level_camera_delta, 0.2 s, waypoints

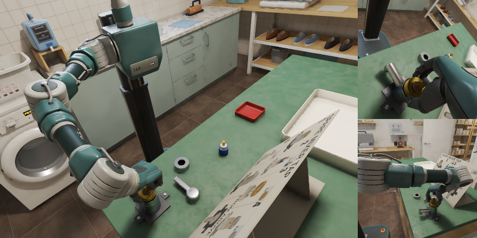R -159 514 338, -1 100 1, 38 0 92, 40, tips 17 19 124, 24 74 126, 6 74 126, -10 41 62, -21 39 56. Camera 602, -8 62 78, 99 12 0

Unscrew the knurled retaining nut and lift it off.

R501499499500444500486t499517497i499490498m500489497r500500497l500500498
